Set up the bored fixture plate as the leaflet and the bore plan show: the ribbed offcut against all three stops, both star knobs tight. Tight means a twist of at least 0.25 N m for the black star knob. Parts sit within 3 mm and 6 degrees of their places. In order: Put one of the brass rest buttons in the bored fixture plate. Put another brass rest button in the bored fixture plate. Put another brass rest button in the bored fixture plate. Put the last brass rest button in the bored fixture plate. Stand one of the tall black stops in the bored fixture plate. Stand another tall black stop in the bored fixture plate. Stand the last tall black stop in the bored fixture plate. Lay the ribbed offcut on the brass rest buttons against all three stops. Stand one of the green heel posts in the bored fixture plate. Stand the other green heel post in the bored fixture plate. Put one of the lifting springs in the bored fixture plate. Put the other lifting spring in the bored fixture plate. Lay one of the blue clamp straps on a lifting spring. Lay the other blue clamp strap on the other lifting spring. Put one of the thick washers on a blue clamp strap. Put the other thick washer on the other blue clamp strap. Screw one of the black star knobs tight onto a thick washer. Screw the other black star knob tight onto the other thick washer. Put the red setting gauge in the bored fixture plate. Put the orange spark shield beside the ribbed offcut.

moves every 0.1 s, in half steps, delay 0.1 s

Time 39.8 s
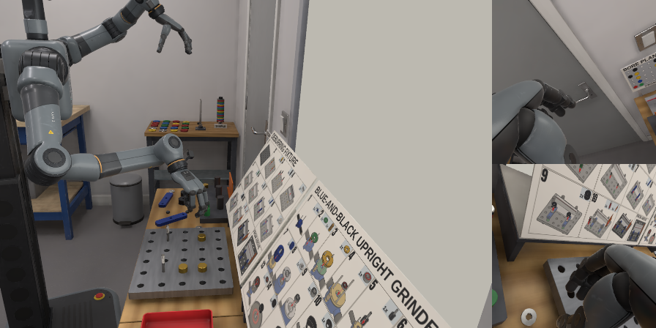C519 R465630507501600499575498434029t517524624i526570625m506570624r487540567e377581459 L430511607500600500409500458096t517513622i529394623m506393625r482393621e352493660

R498496632500502500500e547532591
R497498630500504502500e547524598
R496498633502504501500e544516603
R496496633502504501500
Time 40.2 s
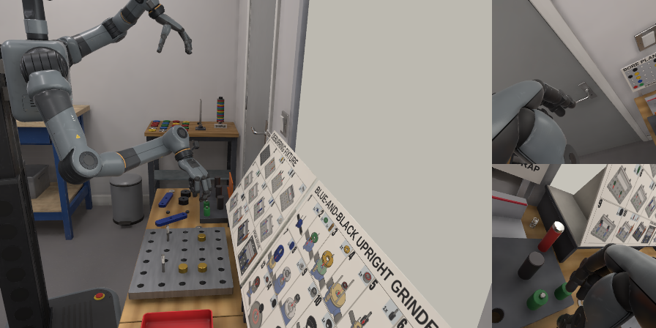C519 R464629540501600499573499432029t517524624i526570625m506570624r487540567e390589485 L430510607500600500409500458096t517513622i529394623m506393625r482393621e352493660

R498496632
R498498632500502500500
R497498630502504500500
R496498625e524474607
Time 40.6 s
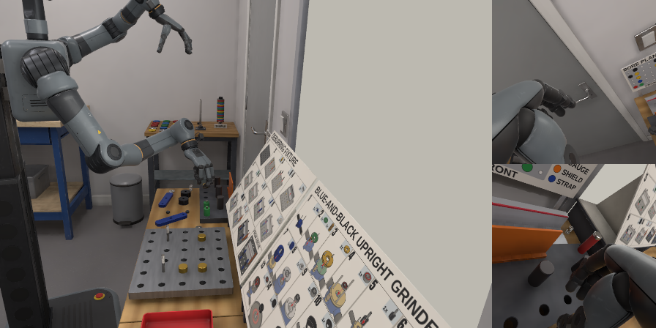C519 R464629565500600499572499431029t517524624i526570625m506570624r487540567e395589503 L430511607500600500409500458096t517513622i529394623m506393625r482393621e352493660

R497502612502502501500
R498512585
R497520556
R498516525
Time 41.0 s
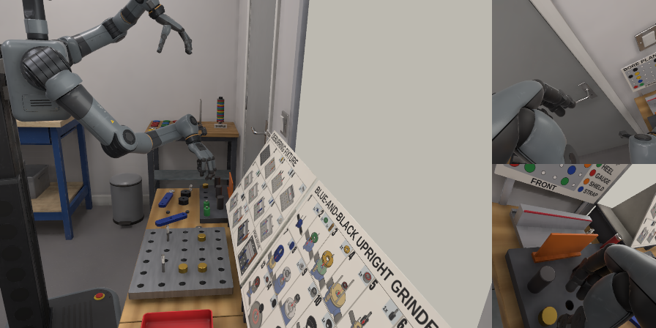C519 R463630587499600499571500429029t517524624i526570625m506570624r487540567e399583525 L430511607500600500409500458096t517513622i529394623m506393625r482393621e352493660

R499504506
hold
hold
R499522496500502500500
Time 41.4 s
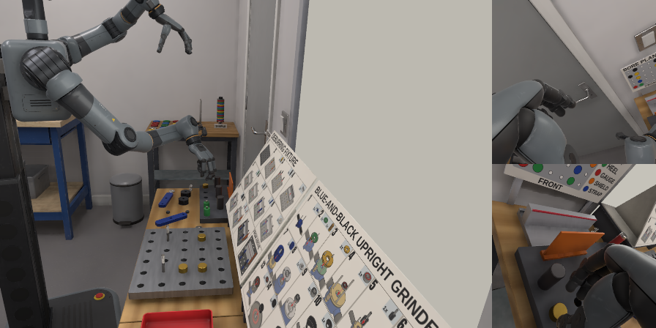C519 R463631588500600500571500429029t517524624i526570625m506570624r487540567e399582528 L430510607500600500409500458096t517513622i529394623m506393625r482393621e352493660

R499540496
R499544496
R500538498501500498500
R500524498
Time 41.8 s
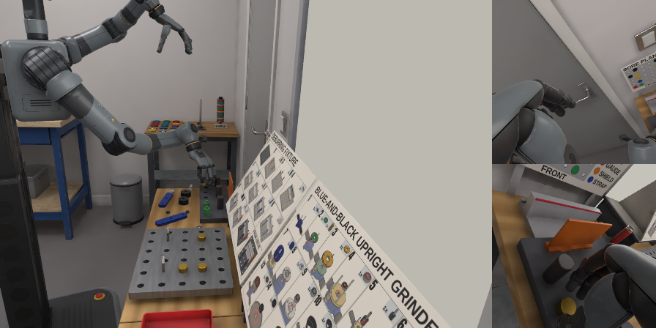C519 R463639588500600500570500429029t517524624i526570625m506570624r487540567e398582529 L430511607500600500409500458096t517513622i529394623m506393625r482393621e352493660

hold
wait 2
R502500500
R500498500t500499499
hold
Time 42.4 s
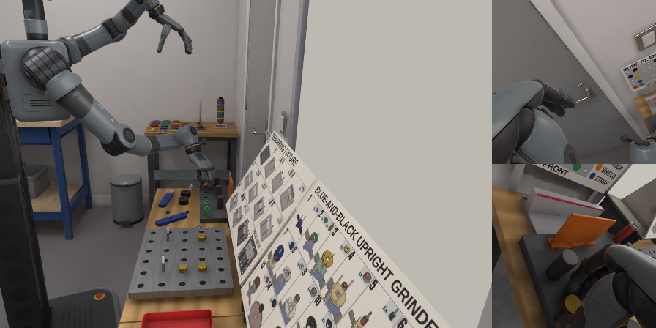C519 R463641588500600500570500429029t517524623i526570625m506570624r487540567e397582529 L430511607500600500409500458096t517513622i529394623m506393625r482393621e352493660

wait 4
Rt500501500i500498500m500498500
Rt500507500i499492500m500493500
Rt500510500i499490500m500490500
Rt500510501i500495500m500496500
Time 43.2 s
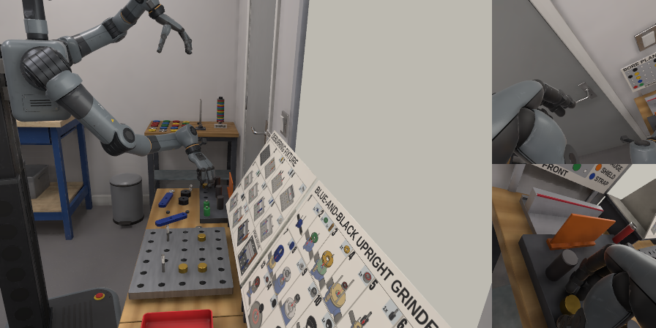C519 R463641588501600500570500429026t517525623i525567625m506567624r487540567e397582529 L430511607500600500409500458096t517513622i529394623m506393625r482393621e352493660

R500500500t500497501i500499500m500499501
Rt501504499i500496499m500498499r500500499
Rt501511496i499492497m500494497r500500497
Rt502518494i499491497m500492496
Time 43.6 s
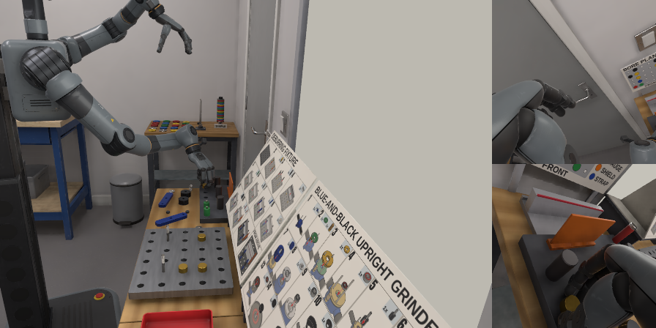C519 R463641588501600500570500429019t517528624i525563625m506563625r487540567e397582529 L430511607500600500409500458096t517513622i529394623m506393625r482393621e352493660

Rr500500497
Rt502517494i499490497m500491497r500500497
Rt502517495r500500497
Rr500500497
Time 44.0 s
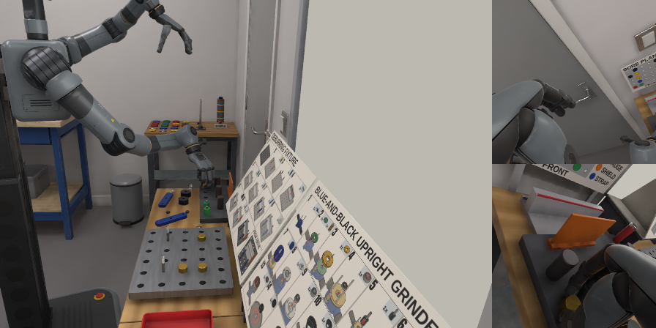C519 R463641588501600500570500429015t517530623i525562624m506562624r487540563e397582529 L430511607500600500409500458096t517513622i529394623m506393625r482393621e352493660

Rr500500497
hold
Rm500492497r500501498
hold
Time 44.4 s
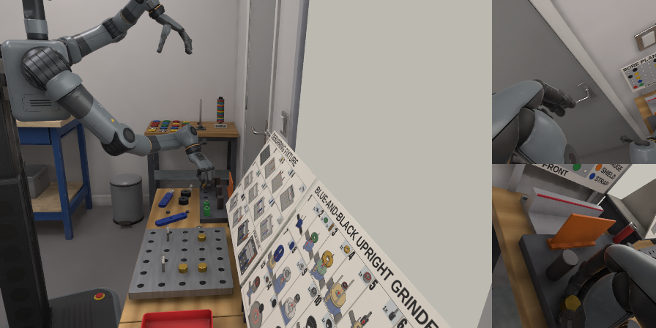C519 R463641588501600500570500429015t517530623i525561624m506562624r487540559e397582529 L430511607500600500409500458096t517513622i529394623m506393625r482393621e352493660

hold
R498500500r500501499
hold
hold
R498484500t501517495r500501499
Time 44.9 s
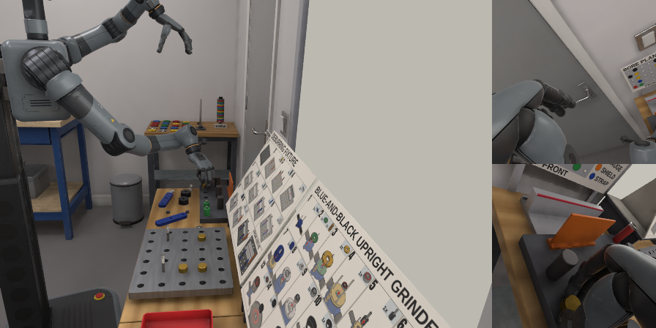C519 R463641588501600500570500429015t517530623i525561624m506562624r487542557e397582529 L430511607500600500409500458096t517513622i529394623m506393625r482393621e352493660

R498468500
R500458500
R499460494
R499468469e507510463
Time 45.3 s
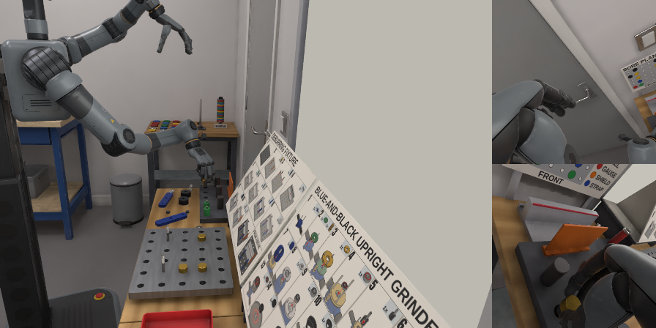C519 R463634588501600501570500429015t516530623i525561624m506562624r486543557e398583528 L430511607500600500409500458096t517513622i529394623m506393625r482393621e352493660

R499480438498498500500
R499490405498496500500
R498494383500496500500
R497498371500496500500
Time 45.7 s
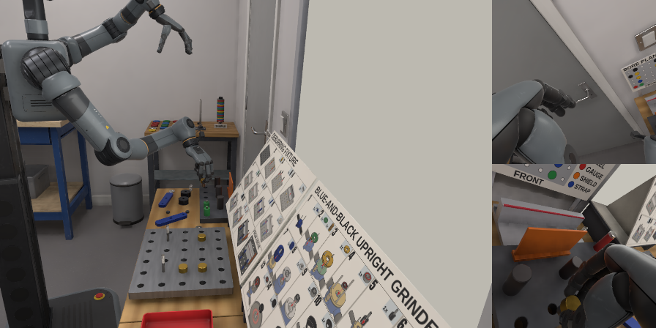C519 R463630573501600500572500430015t516530623i525561624m506562624r486543557e397587515 L430511607500600499409499458096t517513622i529394623m506393625r482393621e352493660

R497496371498496499500e474512385
R495496371498496499500e472502387
R497496371498496500500e464494389
R499498370498496500500e460486395
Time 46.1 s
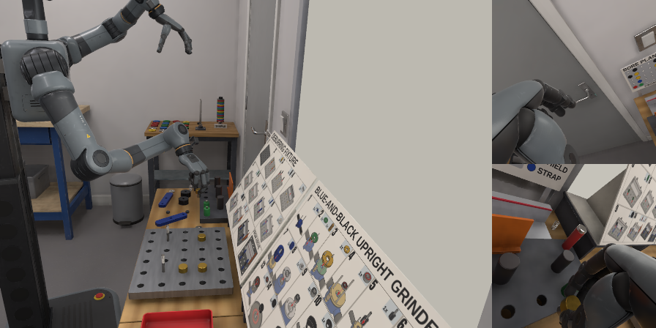C519 R462630544502600500574499432015t516530623i525561624m506562624r486543557e391590490 L430511607500600499409500458096t517513622i529394623m506393625r482393621e352493660

R499498370498496499500e456478397
R497498371498494499500e453470402
R497496371e450464407
R499496370498496500500e450456413
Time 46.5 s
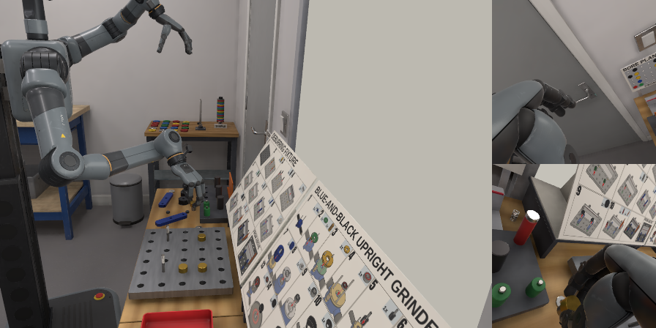C519 R461630516502600499576498435015t516530623i525561624m506562624r486543557e381585467 L430511607500600500409500458096t517513622i529394623m506393625r482393621e352493660

R499494372498496500500e447452420
R499496379498496499500e450450430
R498500391498496499500
R498508418
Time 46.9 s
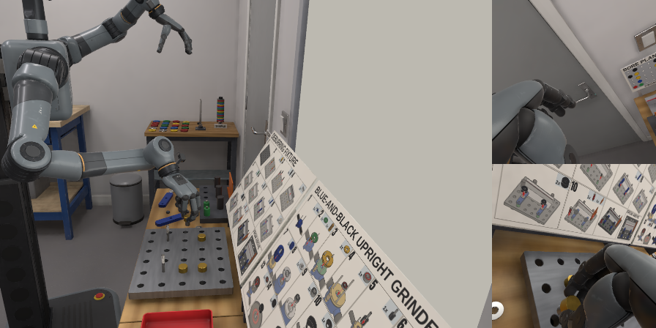C519 R461629489502600498578497438015t516530623i525561624m506562624r486543557e369575450 L430511607500600500409500458096t517513622i529394623m506393625r482393621e352493660

R499518447
R500514475
hold
R500500500
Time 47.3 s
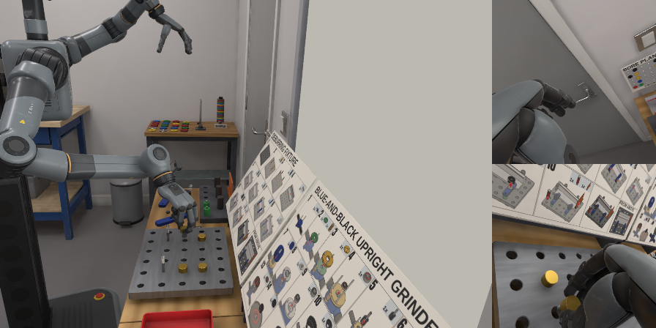C519 R461632479502600498579497438015t516530623i525561624m506562624r486543557e364571445 L430510607500600500409500458096t517513622i529394623m506393625r482393621e352493660

R498500500500498500500
hold
hold
hold
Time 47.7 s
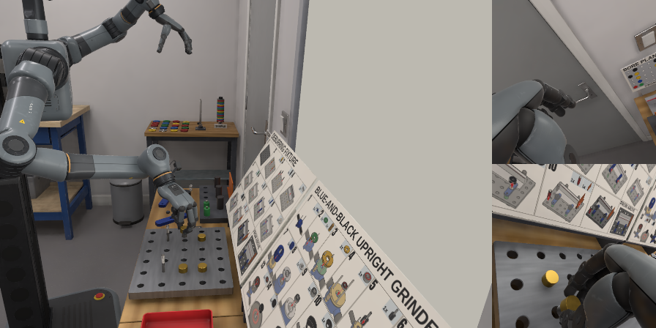C519 R460632479503600498579497439015t516530623i525561624m506562624r486543557e364571445 L430510607500600500409500458096t517513622i529394623m506393625r482393621e352493660

R502504501t503517494i499491497m500491496
R502508501
R502508501
R500508502
R500510500
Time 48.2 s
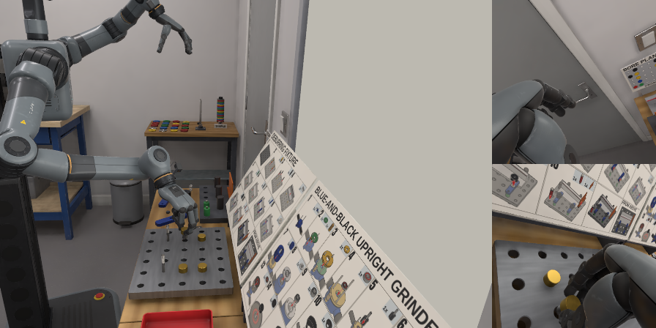C519 R461634479502600498579497439015t517530623i525561624m506562624r486543557e364571446 L430511607500600500409500458096t517513622i529394623m506393625r482393621e352493660

R500510500
R500508500
R500508500
R498510500
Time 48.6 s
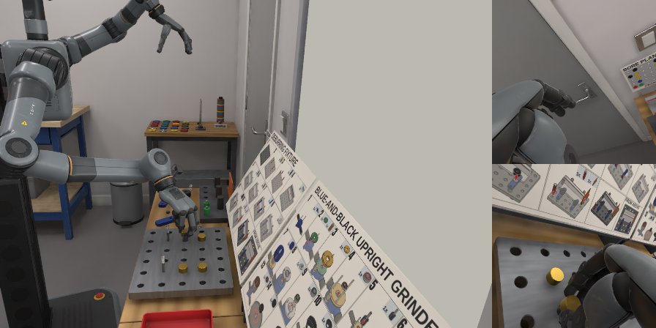C519 R461636479503600498579497439015t517530623i525561624m506561624r486543557e364572447 L430511607500600500409500458096t517513622i529394623m506393625r482393621e352493660

R498512500
R500510500
R500510502
R499508502
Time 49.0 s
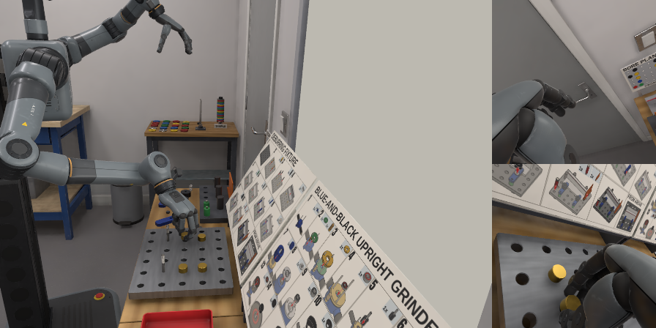C519 R461638479502600498579497439015t517530623i525561624m506561624r486543557e364573447 L430511607500600500409500458096t517513622i529394623m506393625r482393621e352493660

R498508500
hold
R500502502
hold
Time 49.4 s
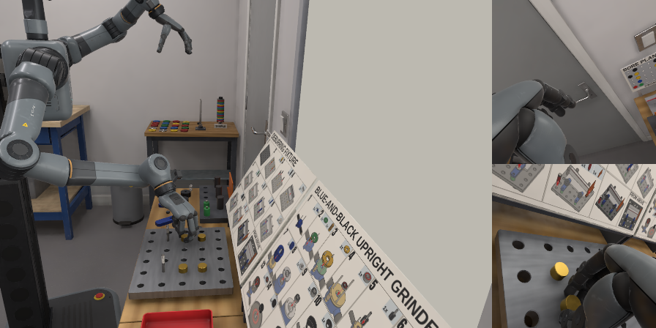C519 R461639479503600498579497439015t517530623i525561624m506562624r486543557e364573448 L430510607500600500409500458096t517513622i529394623m506393625r482393621e352493660

Rt501517495i499491498
Rt501513497i500493499m500494498
Rt500504499i500498499m500498499
Rt500499500i500500499m500501500
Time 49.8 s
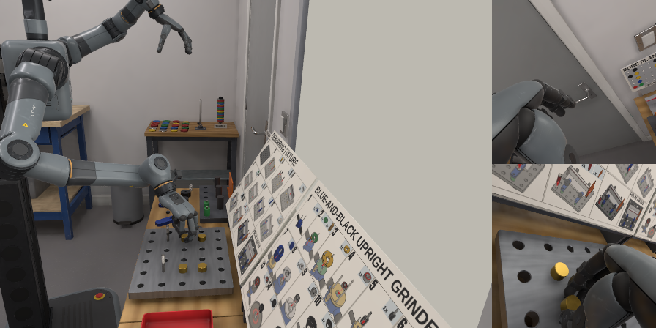C519 R461639479503600498579497439016t517530623i525562625m506562624r486543557e364573448 L430510607500600500409500458096t517513622i529394623m506393625r482393621e352493660

R499500502t500499500i500501500
R500496502t500498500i500502500m500501500
R500478502t501498500i500502500m500502500e504488491
R502460510500498500500t501494500i501507500m500506500r500499502
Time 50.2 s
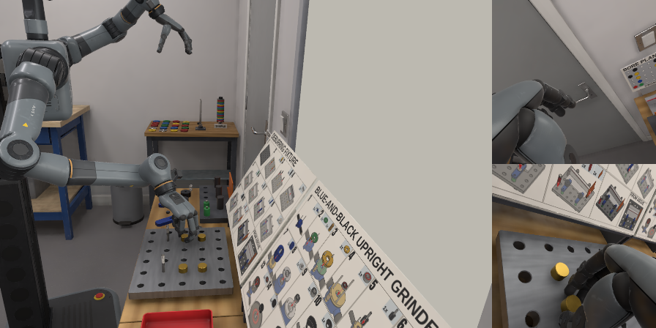C519 R461639480502600498579497439020t517528623i525564625m506564625r486543557e364573448 L430511607500600500409500458096t517513622i529394623m506393625r482393621e352493660

R512462540500490500500m500507500r500499505
R524476572500484500500t500497501m500505500r500499505
R534486597500478502500r500499506
R539490610500474502500r500499505
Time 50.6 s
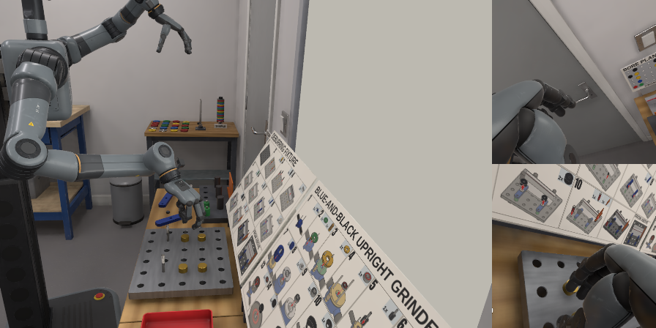C519 R466632493502600499585497448031t517523624i526570625m506571625r487541562e372574450 L430510607500600500409500458096t517513622i529394623m506393625r482393621e352493660

R539488616502472501500r500499504e566516541
R539484616502472501500
R538482612500470502500r500500501
R538482612500470502500r500500501
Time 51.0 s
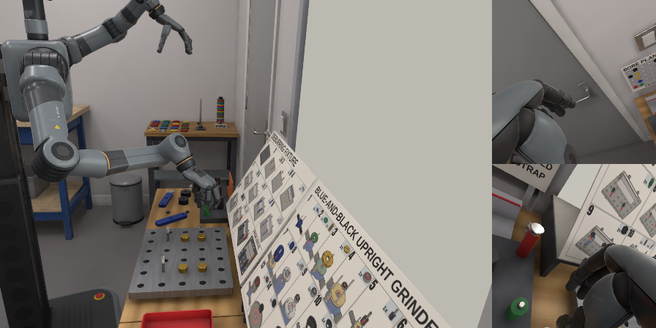C519 R474628518501600499595499468031t517523624i526570625m506571625r487540566e386578461 L430510607500600500409500458096t517513622i529394623m506393625r482393621e352493660

R535480607502474501500
R532482595502478501500
R523498568502484501500
R515510544502490500500
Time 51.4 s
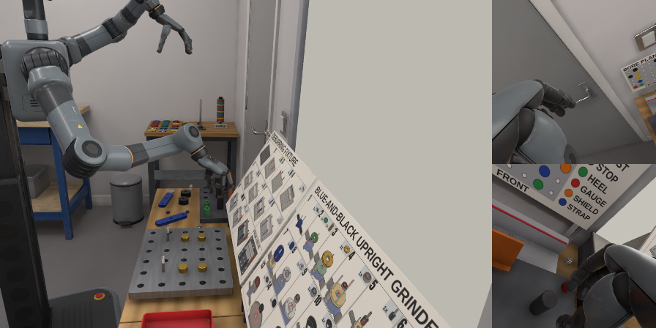C519 R481625537500600500599500483031t517523624i526571625m506571625r487540567e395579470 L430511607500600500409500458096t517513622i529394623m506393625r482393621e352493660

R507510519502494500500
R501504506
R500502498500500500500
hold
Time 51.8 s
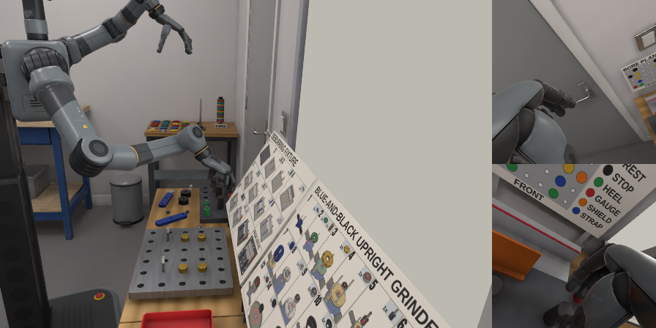C519 R482627541500600500599500487031t517523624i526571625m506571625r487540567e398580474 L430510607500600500409500458096t517513622i529394623m506393625r482393621e352493660

R500502498
R498518499
R497534497e498502499
R497538497
R501532496
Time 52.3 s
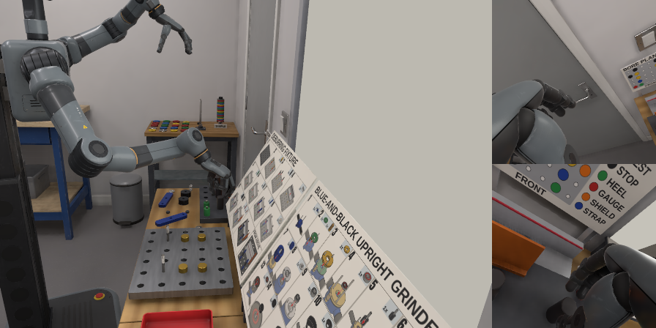C519 R482632540500600500599500486031t517523624i526571625m506571625r487540567e397580474 L430511607500600500409500458096t517513622i529394623m506393625r482393621e352493660

R500520500
hold
hold
hold
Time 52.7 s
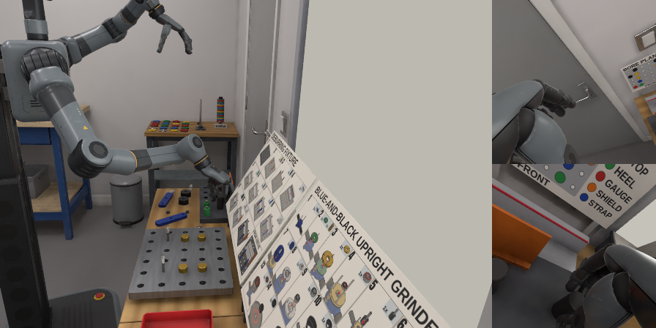C519 R482635540500600500599500486031t517523624i526571625m506571625r487540567e397581475 L430511607500600500409500458096t517513622i529394623m506393625r482393621e352493660

Rt499506500i499494500m500494500
Rm500489500
Rt500506500i499494500
Rt500505500i499493500
Rt501504499i500497499m500498499
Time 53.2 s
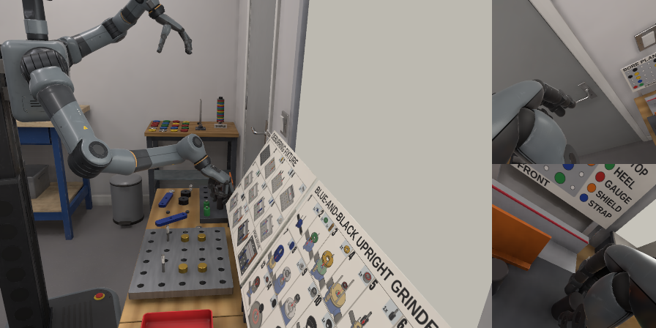C519 R482635540500600500599500486020t517528624i525565625m506563625r487540567e397581475 L430511607500600500409500458096t517513622i529394623m506393625r482393621e352493660

R498500500t501511496i500495498m500496497r500500498
Rt501514496i500494498m500494497r500500497
hold
Ri499493498m500493498r500500497
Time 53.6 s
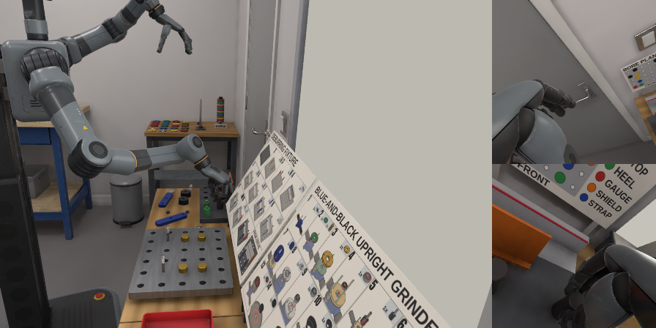C519 R482635540500600500599500486017t517530623i525564625m506563625r487540565e397581475 L430511607500600500409500458096t517513622i529394623m506393625r482393621e352493660

Rr500500497
R500490500m500493497
R500474500r500500497
R500462500t501514496i499493498m500493497
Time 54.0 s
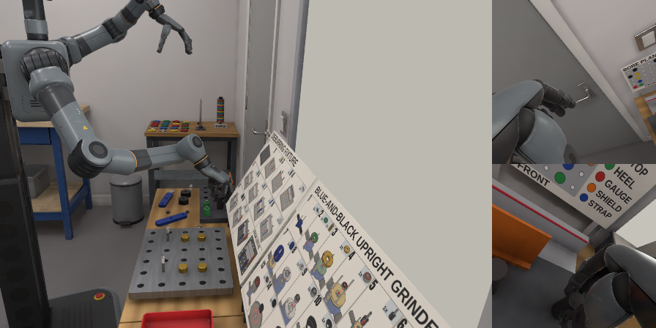C519 R482635540500600500599500486017t516529624i525563625m506563625r487540562e397581474 L430511607500600500409500458096t517513622i529394623m506393625r482393621e352493660

R500456498r500500497
R496456484500506500500t502516495i499492497m500492497
R494460460500512498500t502518494i499491497r500501498
R491474428498522499500t502519494m500491496
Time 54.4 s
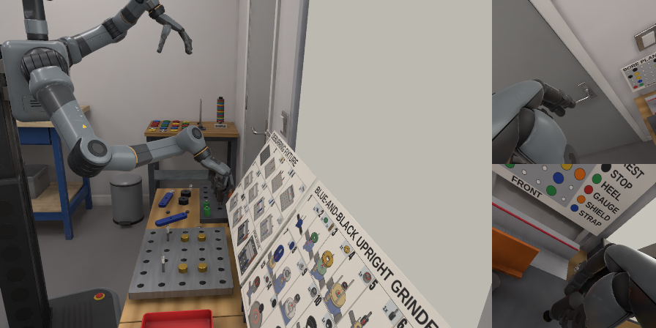C519 R482626539500600500599500485017t516530624i525563625m506563625r487540558e397579472 L430511607500600500409500458096t517513622i529394623m506393625r482393621e352493660

R491490395498530500500t502518494r500501499e468488452
R497500377500538500500i499490497r500501499e465486449
R507498371500540498500e469486456
R515496369500542498500e475488467
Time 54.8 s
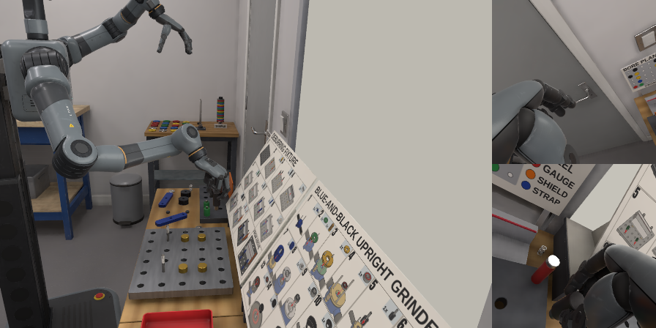C519 R480624515501600500592499461016t516530623i525563625m506563625r487542557e389576461 L430511607500600500409500458096t517513622i529394623m506393625r482393621e352493660

R521494369498544499500e484488475
R524496373498544499500e491490482
R526498372498542499500e497490486
R523500369498542499500e501490489
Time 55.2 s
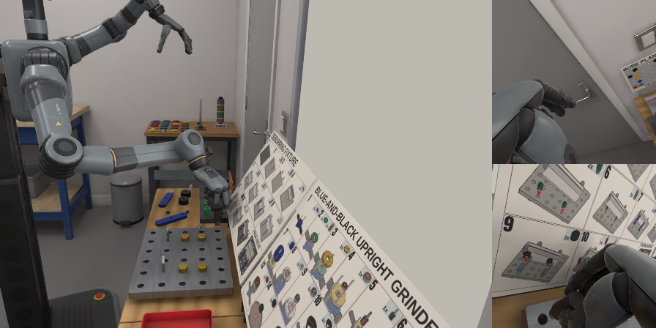C519 R484623490501600499577499436016t516530623i525563625m506563625r487542557e387575457 L430511607500600500409500458096t517513622i529394623m506393625r482393621e352493660

R521500369498542499500e506488492
R518498374498540499500e511488495
R516494383498538499500e516488498
R513500402498532499500
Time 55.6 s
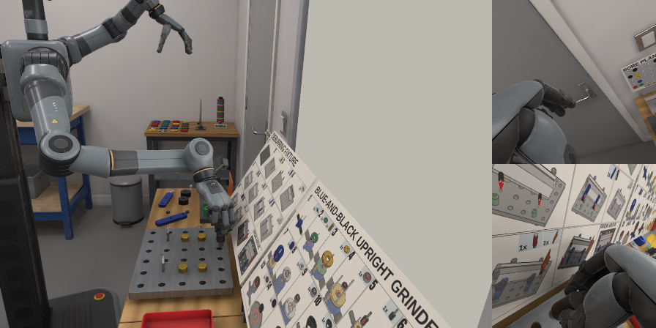C519 R489624462501600498554498416016t516530623i525563625m506563625r487542557e387572455 L430510607500600500409500458096t517513622i529394623m506393625r482393621e352493660

R508512432498522499500
R503516462498512499500
R501508485
hold
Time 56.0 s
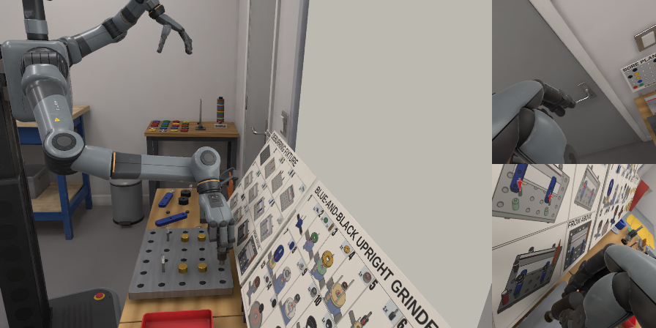C519 R491626446501600497538497408016t516530623i525563625m506563625r487542557e390571456 L430511607500600500409500458096t517513622i529394623m506393625r482393621e352493660

R499498502500500500500
hold
R500500502
R500504502502500501500
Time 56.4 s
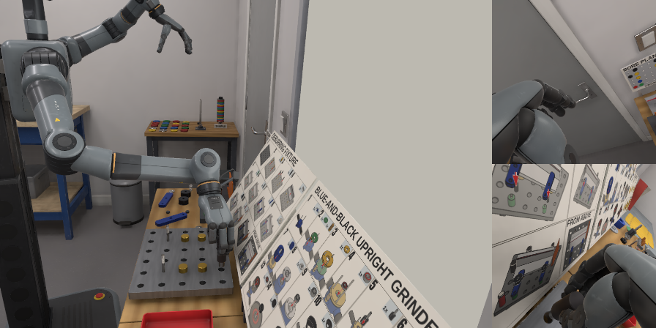C519 R491627446501600497538497407016t516530623i525563625m506563625r487542557e390571456 L430511607500600500409500458096t517513622i529394623m506393625r482393621e352493660

R501508504
R501508504502500501500
R499506502
R499508502
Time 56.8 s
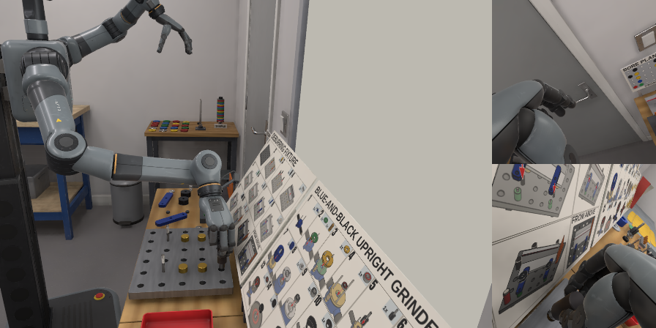C519 R491628446500600499537499407016t516530623i525563625m506563625r487542557e391572457 L430511607500600500409500458096t517513622i529394623m506393625r482393621e352493660

R498508500
R500508500
R498510500
R499510502
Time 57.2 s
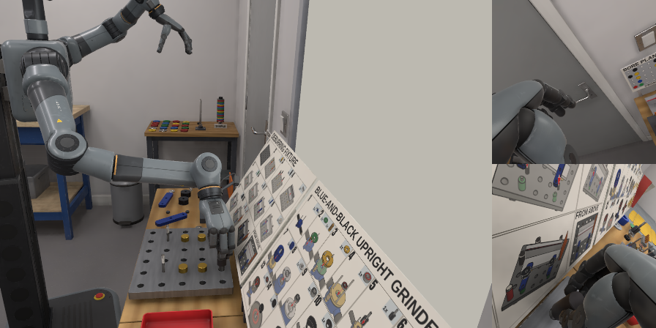C519 R491630446500600499537499407016t516530623i525563625m506563624r487542557e391572458 L430511607500600500409500458096t517513622i529394623m506393625r482393621e352493660

R498508500
R500508500
R500508500
R500508502
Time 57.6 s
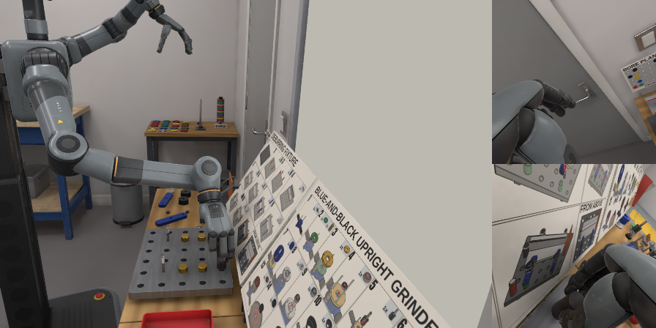C519 R491633446500600499537499407016t516530623i525563625m506563624r487542557e391573458 L430511607500600500409500458096t517513622i529394623m506393625r482393621e352493660

R499506502
hold
hold
hold
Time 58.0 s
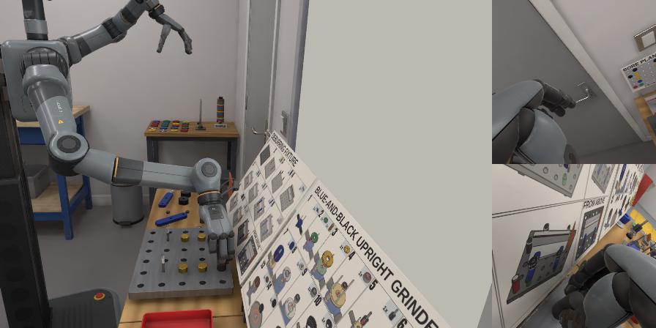C519 R491634446500600499537499407016t516530623i525563625m506563624r487542557e391573459 L430510607500600500409500458096t517513622i529394623m506393625r482393621e352493660

Rt502513496i499493498m500493497r500501500
Rt501504499i500497499m500498499r500501500
R498502500t500499500i500501500m500501500r500499500
R498496500t500499500i500501500m500501500r500499500
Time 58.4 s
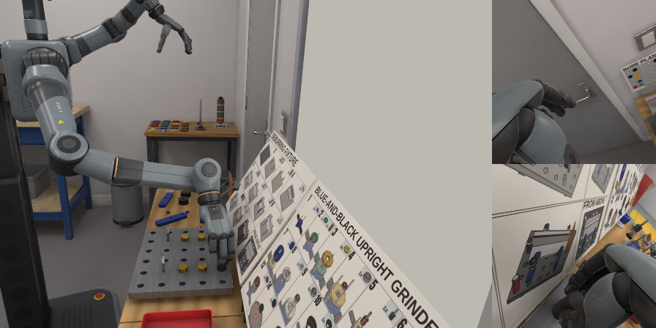C519 R491634446500600499537499407018t516530623i525564625m506564624r486543557e391573459 L430511607500600500409500458096t517513622i529394623m506393625r482393621e352493660

R500480500t500498500i500502500m500501500
R500462502t500498500i500502500m500502500
R499456513t500494500i500505500m500506500r500500502
R495464528500498500500t500495500m500506500r500499505e498492490
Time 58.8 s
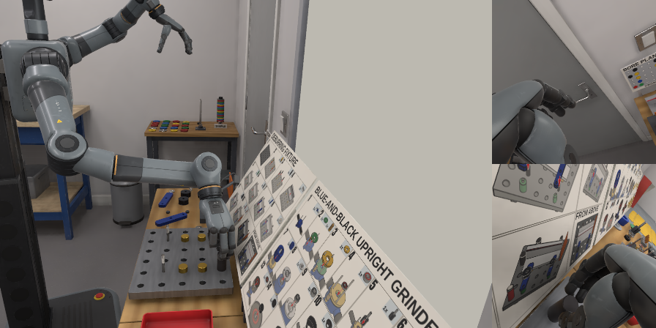C519 R491629447500600499538499407023t516527623i525567625m506566625r487542557e391573458 L430511607500600500409500458096t517513622i529394623m506393625r482393621e352493660

R491474554500494500500m500504500r500499505
R489484579500492502500m500501500r500499506
R486494602500490502500r500499505
R484498617502488500500r500500504
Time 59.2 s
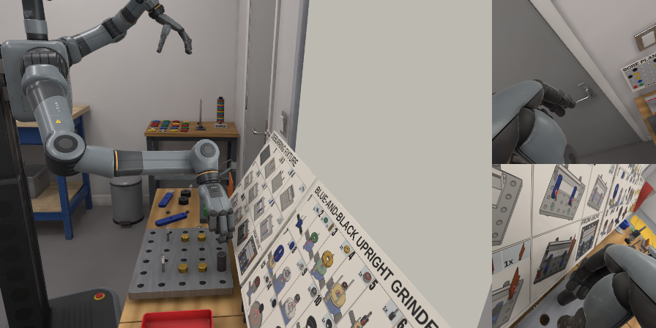C519 R489624460500600499542499409032t516523623i526571625m506571625r487540563e390573457 L430510607500600500409500458096t517513622i529394623m506393625r482393621e352493660

R481498624502488500500e507518529
R481498624500488502500r500500501e514516534
R483500624500488502500r500500501e518518541
R485500623500488502500e520520547
